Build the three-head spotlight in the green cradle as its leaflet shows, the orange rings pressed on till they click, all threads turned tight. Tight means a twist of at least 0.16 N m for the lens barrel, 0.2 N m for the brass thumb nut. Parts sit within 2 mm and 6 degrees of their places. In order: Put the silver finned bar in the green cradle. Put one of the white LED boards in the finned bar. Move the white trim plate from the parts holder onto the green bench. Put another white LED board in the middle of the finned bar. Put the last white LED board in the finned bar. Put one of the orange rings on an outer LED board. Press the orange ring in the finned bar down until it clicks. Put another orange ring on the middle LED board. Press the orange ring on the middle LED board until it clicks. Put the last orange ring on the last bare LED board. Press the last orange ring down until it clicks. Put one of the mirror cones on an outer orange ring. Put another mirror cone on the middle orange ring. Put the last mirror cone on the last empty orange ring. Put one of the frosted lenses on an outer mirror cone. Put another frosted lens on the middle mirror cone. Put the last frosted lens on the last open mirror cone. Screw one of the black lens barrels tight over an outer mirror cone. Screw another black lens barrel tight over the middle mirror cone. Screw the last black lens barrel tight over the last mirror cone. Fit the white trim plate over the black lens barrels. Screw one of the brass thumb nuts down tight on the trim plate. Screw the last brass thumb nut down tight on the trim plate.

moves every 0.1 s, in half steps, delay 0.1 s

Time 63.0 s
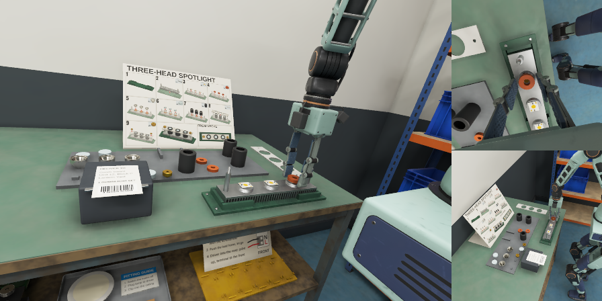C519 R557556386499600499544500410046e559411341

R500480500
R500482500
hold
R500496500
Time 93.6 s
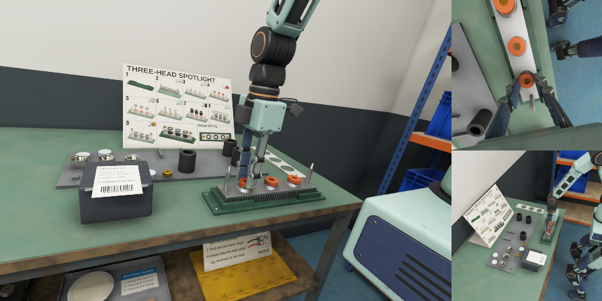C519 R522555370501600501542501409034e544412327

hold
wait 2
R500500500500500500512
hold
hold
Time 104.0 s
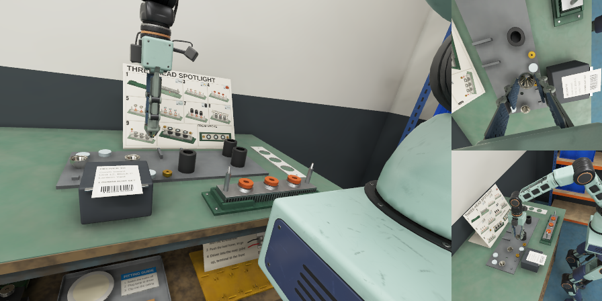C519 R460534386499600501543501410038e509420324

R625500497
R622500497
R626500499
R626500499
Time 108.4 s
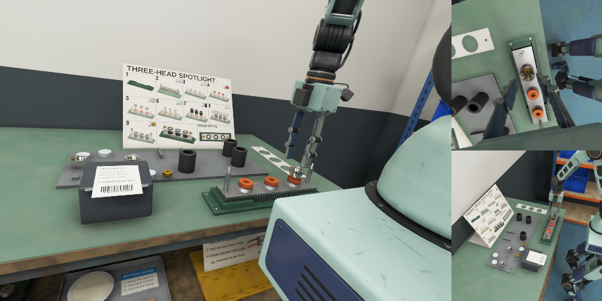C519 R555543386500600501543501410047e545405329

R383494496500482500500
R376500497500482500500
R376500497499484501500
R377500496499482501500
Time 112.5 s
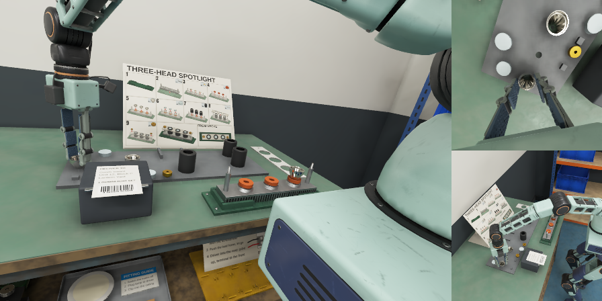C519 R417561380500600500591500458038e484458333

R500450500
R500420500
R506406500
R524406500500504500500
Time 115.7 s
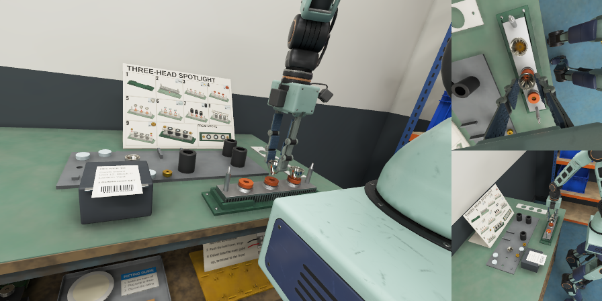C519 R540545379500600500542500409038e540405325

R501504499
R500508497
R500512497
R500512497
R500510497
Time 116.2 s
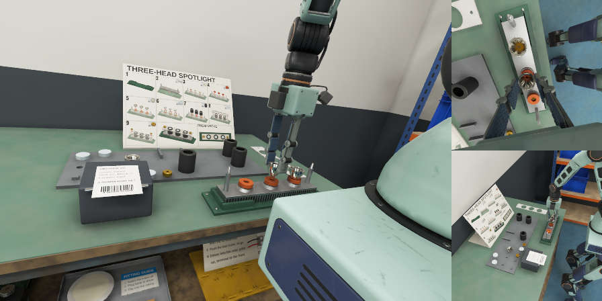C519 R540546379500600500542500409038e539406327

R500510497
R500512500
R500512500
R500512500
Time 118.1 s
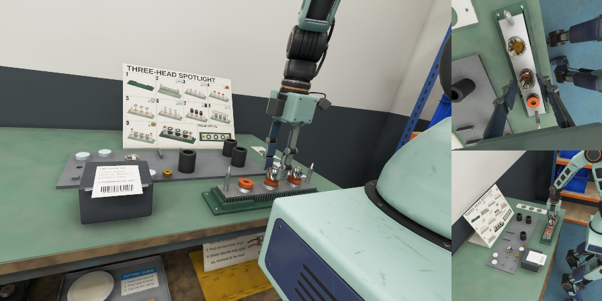C519 R540549378500600500542500409047e538407329

R467452506
R434464511
R404480517
R386494517
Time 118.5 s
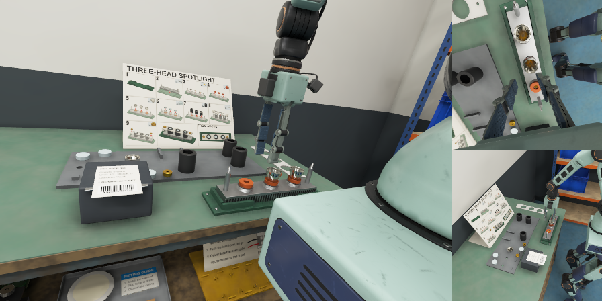C519 R530540380500600500542500409047e539404322

R377500520
R380500520
R379500518
R379500518501498501503
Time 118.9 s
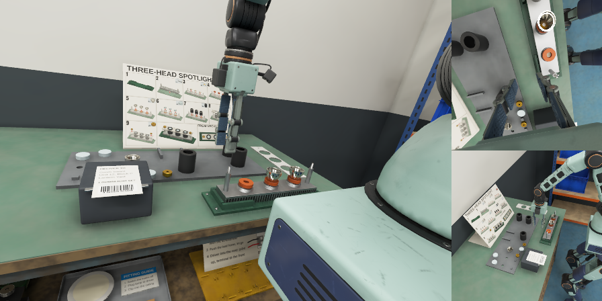C519 R503539384500600500542499409047e527409323

R377500520
R380500520
R380500520
R380502520
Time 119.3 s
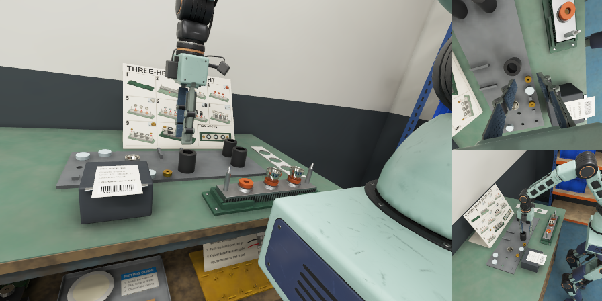C519 R476539387501600500543499410050e514417326

R380504520
R386510517
R410532514
R444554510
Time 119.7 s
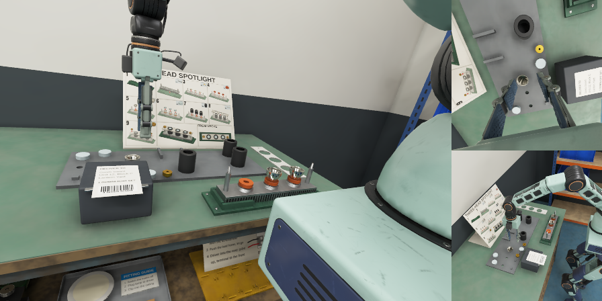C519 R451541391501600500543499410050e500429329

R474558507
R494548503
R503528500
hold
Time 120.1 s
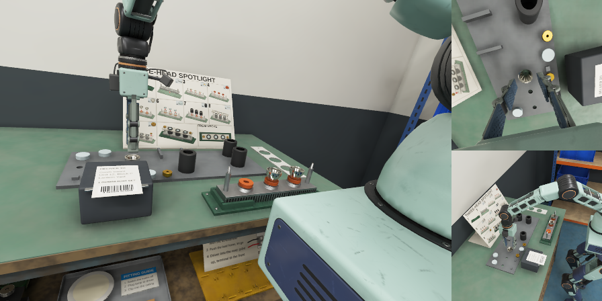C519 R445552392500600500543499410050e494439333

R501500501
hold
R499502501
R498516504
R498530504500502500500
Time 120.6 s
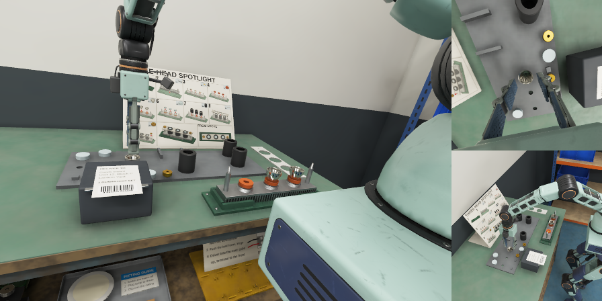C519 R446553392500600500543500410050e494439333

R498538504
R499534501
R500520500
R501508499
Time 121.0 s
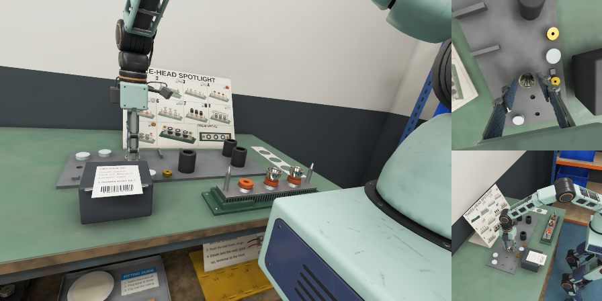C519 R445560393500600500542500409050e492444335

hold
R499498499501500501482
hold
R500500500
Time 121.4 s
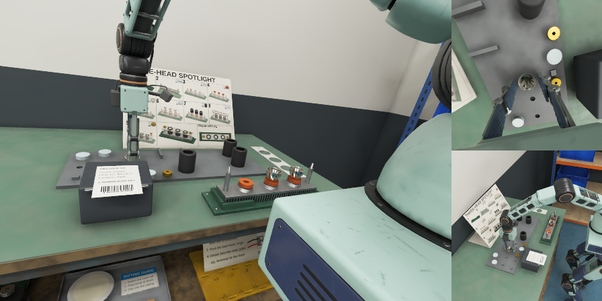C519 R445561393499600500542500409050e492444335

hold
hold
hold
R500502500499500499493
R500502500499500499504
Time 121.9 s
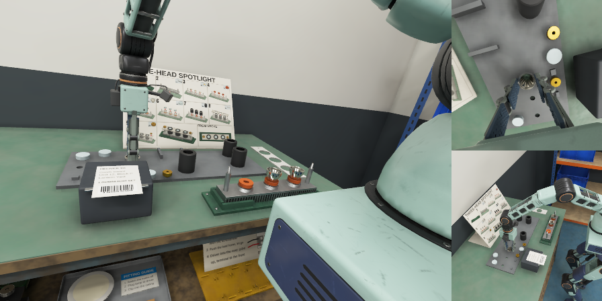C519 R445561393499600500542501409038e492443335

hold
hold
hold
hold
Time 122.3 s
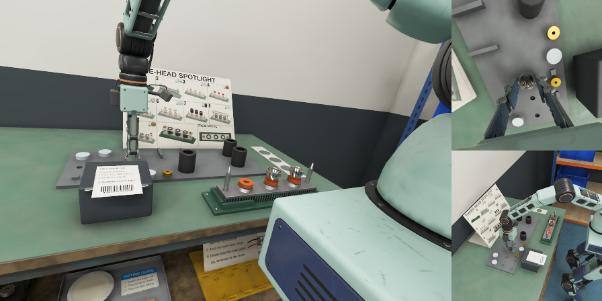C519 R445561393500600500542500409038e492444335

R500478500
R500452500
R500422500
R504408499
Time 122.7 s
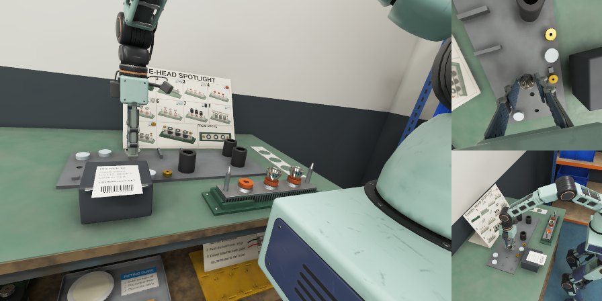C519 R445554392500600500542500409038e493441334

R522406494
R545422487
R576452477500500500500
R602482469
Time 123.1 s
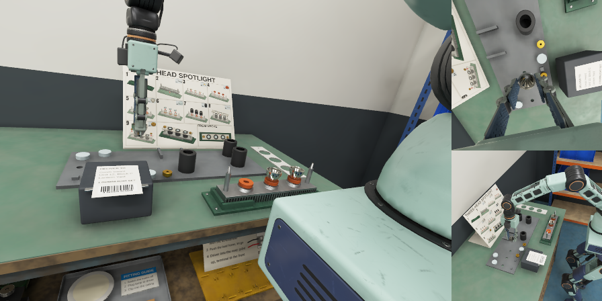C519 R452535390499600500542501409038e501429329

R615498466
R616500464
R616500464
R615500466
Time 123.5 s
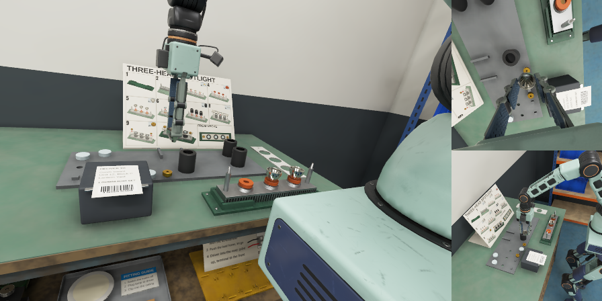C519 R474534384498600501542501409038e515415323

R615500466
R614500464
R616500464
R611504467
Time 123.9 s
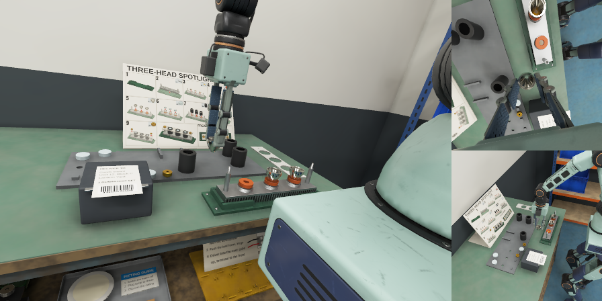C519 R500534377499600501542501409038e530406317

R593520472
R570538479
R539546489
R513542496
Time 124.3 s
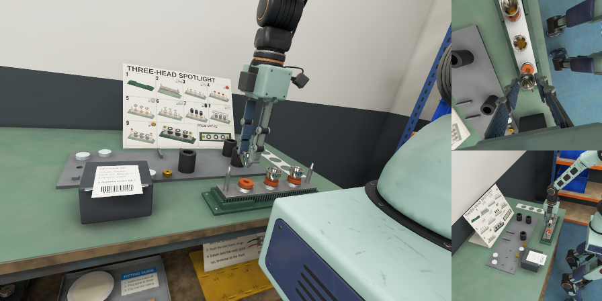C519 R522540370499600500542501409038e539402316

R501526501
hold
R500500500
hold
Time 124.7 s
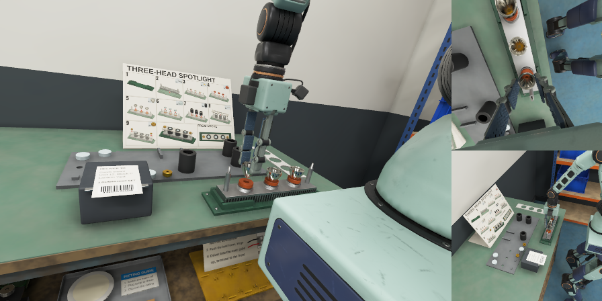C519 R522545370500600500542501409038e536404319

hold
R500504500
R499510499
R499512499
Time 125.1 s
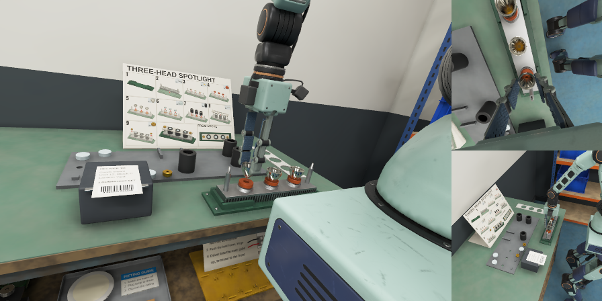C519 R522545370500600500542501409038e536404320

R499510499
R500510500
R500512500
R500512500
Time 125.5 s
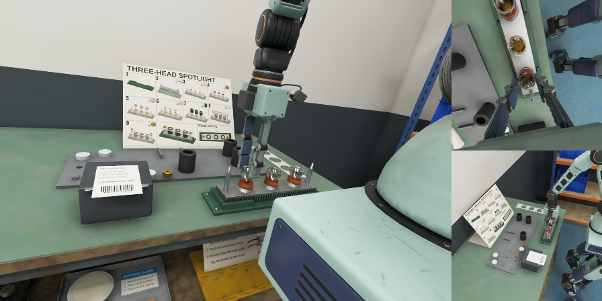C519 R522548370500600500542501409038e534405321

R500510500
R500510500
R500500500
hold
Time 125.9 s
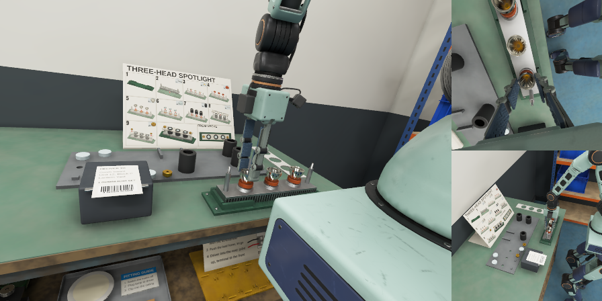C519 R522549370499600500542501409038e533406323

hold
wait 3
R500500500500500500510
R499500499500500500509
hold
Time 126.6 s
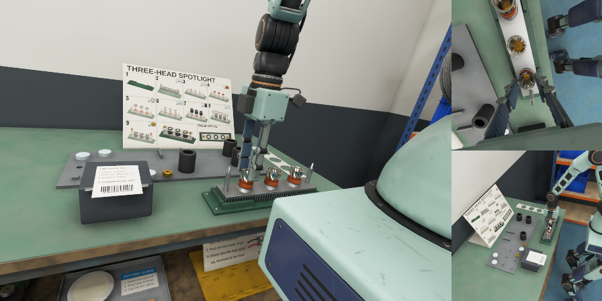C519 R522549370500600500542501409038e533406323

hold
hold
hold
R499478501
R494456503500498500500
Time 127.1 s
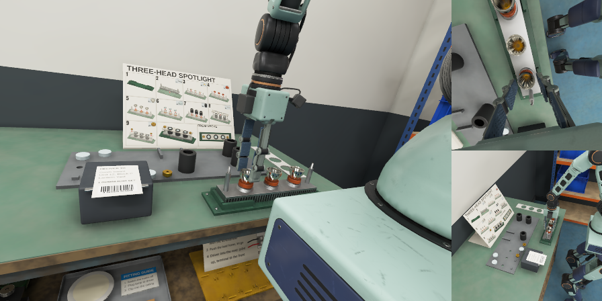C519 R522549370500600500542501409047e533406322

R470452508500494500500
R438464518499488499500
R408480527499482499500
R392496530500478500500
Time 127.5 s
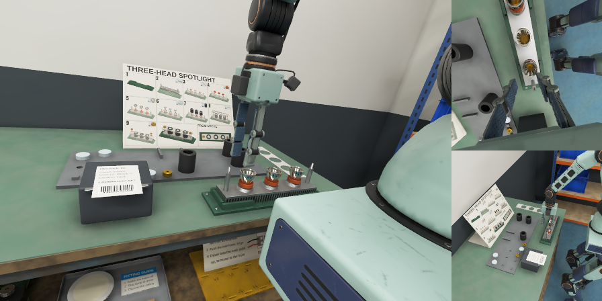C519 R517541371499600501545501411047e535404317

R384502530500478500500
R382502531499478501500
R382500531500476503500
R385500531501476501500
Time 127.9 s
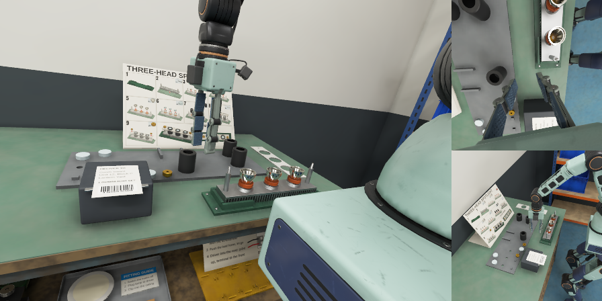C519 R493540377501600500559499419047e522411322

R385500531501476501500
R384502533500478503497
R385502531500478503497
R384502530501478501500
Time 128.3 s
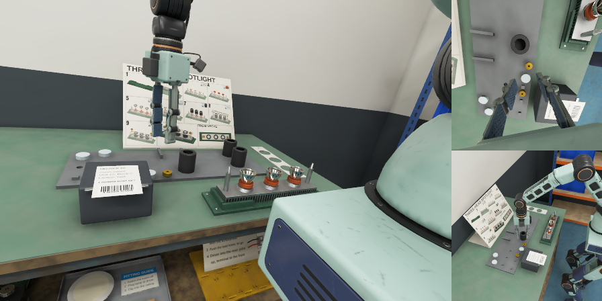C519 R468539384501600499573499432047e509421328

R384500530501478501500
R384500533501476501500
R392502533501478501500
R400502529500480503500
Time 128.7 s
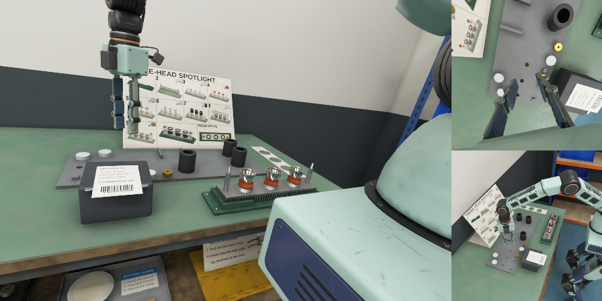C519 R439539391501600499585498447044e496438335

R418500523501484504500
R444500519501490504500
R468500510
R490500504501498501500
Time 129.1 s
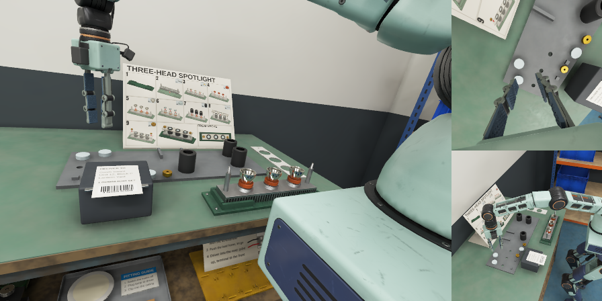C519 R421540396501600499591499458044e489458342

R499498501
hold
hold
hold
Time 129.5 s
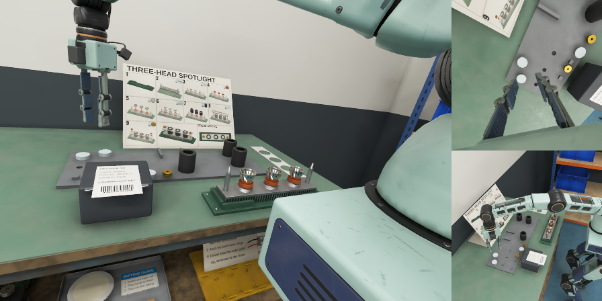C519 R420540396500600500591500458044e488460342

B500505500
B500512500
B501519500
B501522500
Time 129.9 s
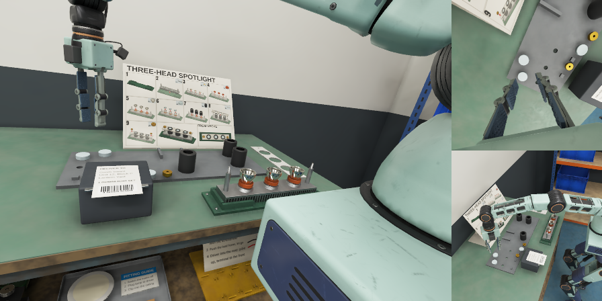C519 R417540395500600500591500458044e486460341

B501518500
B500510500
hold
hold
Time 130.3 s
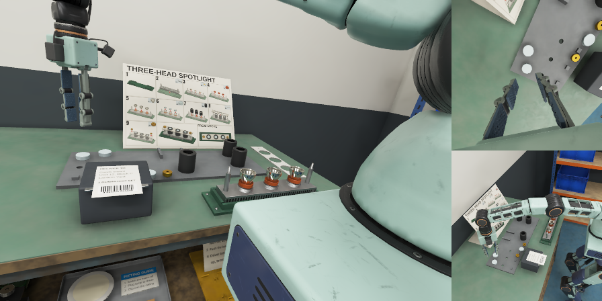C519 R411540392500600500591500458044e479460338

hold
hold
hold
R500518500
R500538500
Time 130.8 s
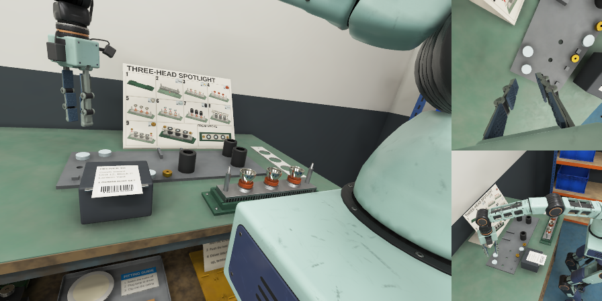C519 R411540392500600500591500458044e480460339

R500558500
R500566500
R501558501
R501542501
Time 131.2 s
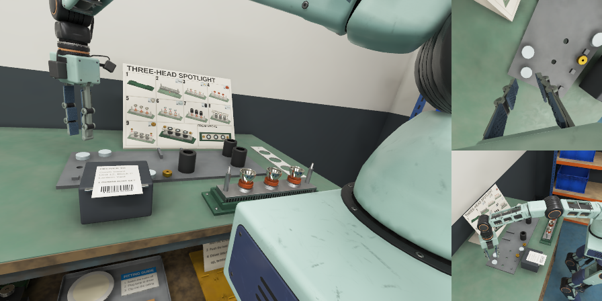C519 R411551392500600500591500458044e478464339

R500522500
hold
hold
hold
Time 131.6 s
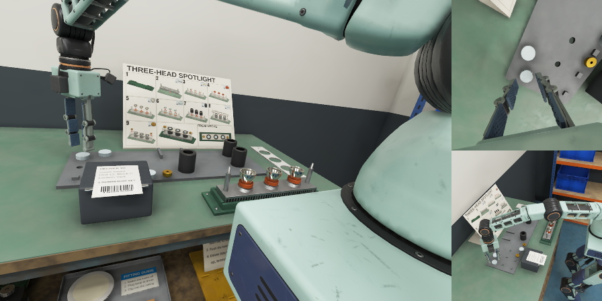C519 R411557392500600500591500458044e478466339

R503512503
R503526506
R501532504
R500528500
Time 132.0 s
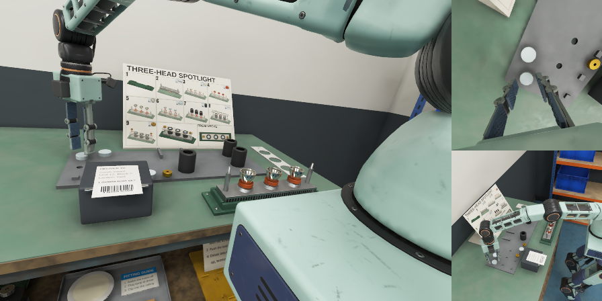C519 R411560393500600500591500458044e478468340

R500516500
R500506500
hold
R500498500500500500482
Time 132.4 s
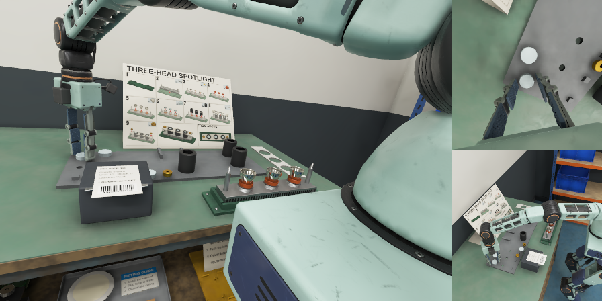C519 R411563393500600500591500458044e477470340

hold
hold
hold
hold
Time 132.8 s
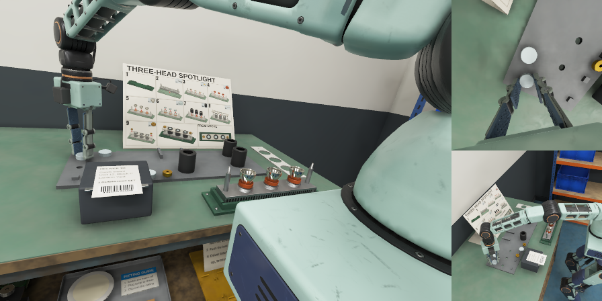C519 R411563393500600500591500458031e477470340

hold
R500478500500500500494
R500450500
R500420500
R506406500
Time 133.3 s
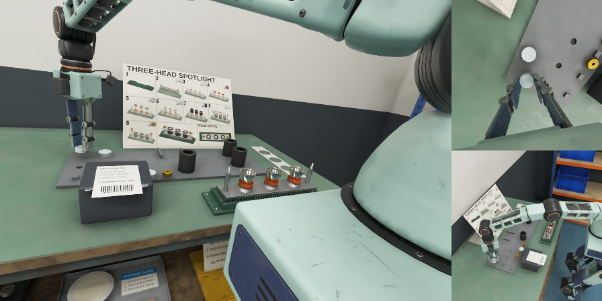C519 R411556393500600500591500458031e478467340

R533410497500494500500
R565432495500488500500
R595460495500484500500
R615488493499482499500
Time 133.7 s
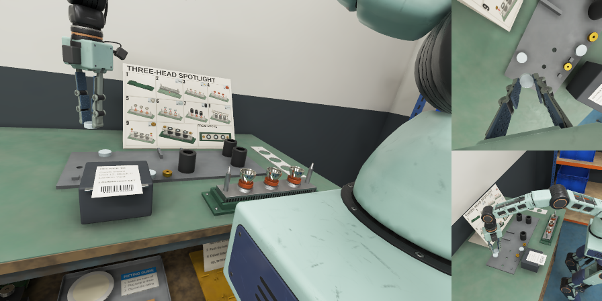C519 R421539393499600501593501464031e484449337

R622500492497480497500
R624500490499478496500
R626500490500478497500
R625500492499480499500
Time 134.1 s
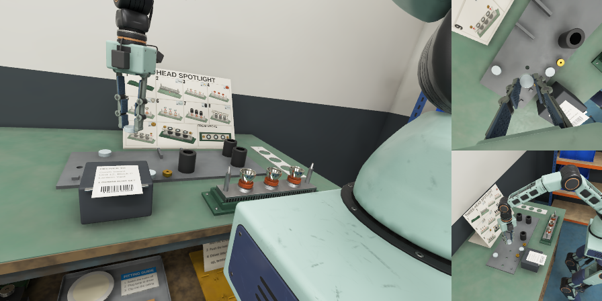C519 R448538391499600501598501480031e498429333

R622500492499480499500
R624502493497478497500
R625500492499478499500
R622500492499480499500
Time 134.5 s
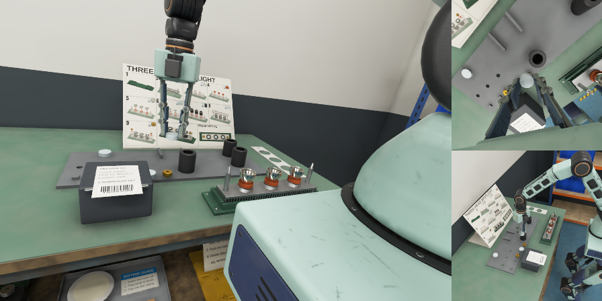C519 R476538390499600500600501496031e513417331

R622498492500480497500
R624500493500480497500
R625500492499478499500
R622500492499478499500
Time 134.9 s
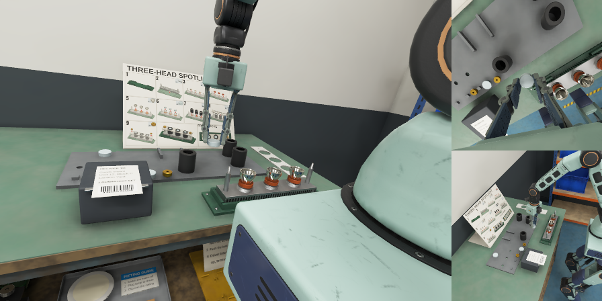C519 R503538389499600501599501512031e527409329

R621500493499480499500
R622500492499480499500
R622500492499480499500
R621500493500478497500
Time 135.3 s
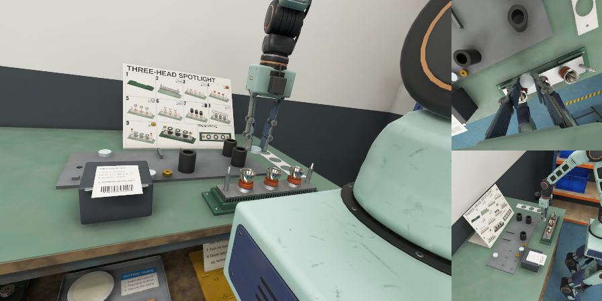C519 R530538387499600500596501528031e539406327

R616500494500480497500
R608502494499482499500
R571516495499488499500
R533526497500494497500
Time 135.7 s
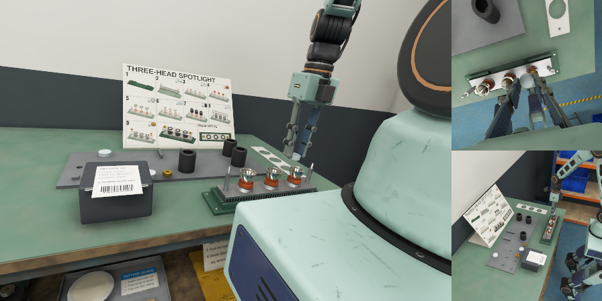C519 R553538386499600500592501540031e548404326

R508520500
R501506499
hold
hold
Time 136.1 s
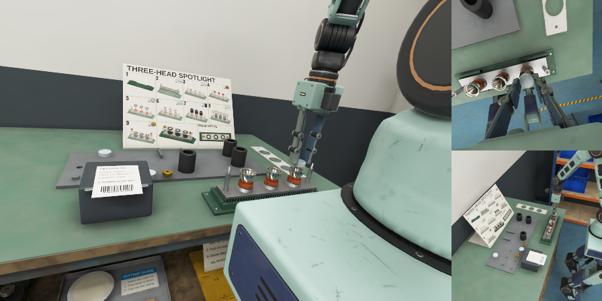C519 R557542386500600500591500542031e549406329

hold
R500504503
R501510504
R500512506500500503500
R500510503
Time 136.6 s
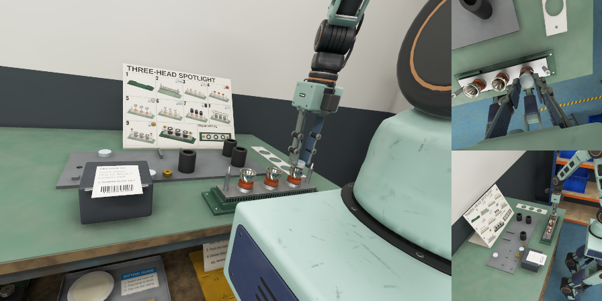C519 R557543386500600500591500542031e549406330

R500510500
R499510499
R500512500
R500512500
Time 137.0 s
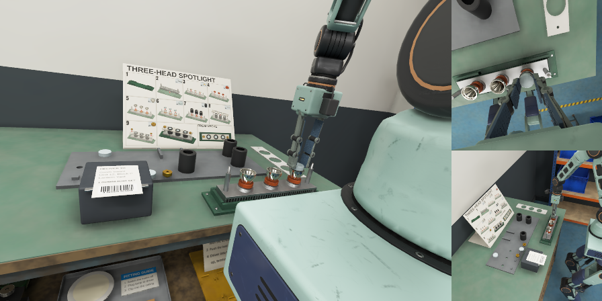C519 R557546387499600500591501542031e550407332

R500510500
R500500500
hold
hold
